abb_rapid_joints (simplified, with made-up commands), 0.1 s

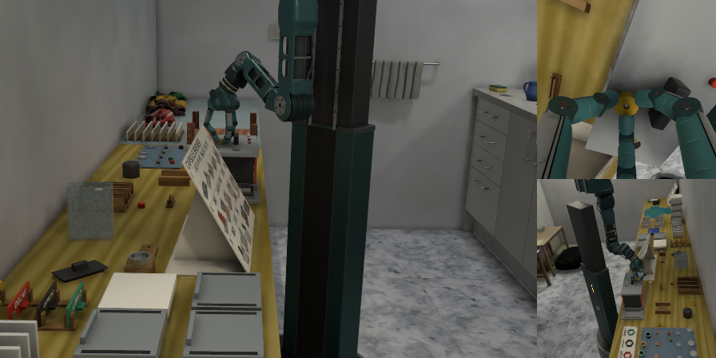R joints 106 -8 124 31 -88 134, 56 -287 179, 0 0 -100, -59 81 0, 20, tips 0 -19 152, 16 9 152, -15 9 152. Torso joints 836. Base. Camera 1470 1143 620, -72 -63 -27, -66 75 3
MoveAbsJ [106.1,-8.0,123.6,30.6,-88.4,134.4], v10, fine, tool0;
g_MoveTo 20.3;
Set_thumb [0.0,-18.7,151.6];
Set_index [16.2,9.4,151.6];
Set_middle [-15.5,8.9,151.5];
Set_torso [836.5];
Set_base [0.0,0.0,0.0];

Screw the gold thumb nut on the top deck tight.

MoveAbsJ [106.0,-8.1,123.8,30.3,-88.2,135.0], v20, fine, tool0;
g_MoveTo 16.5;
Set_thumb [0.0,-19.7,151.6];
Set_base [-0.2,0.0,0.0];
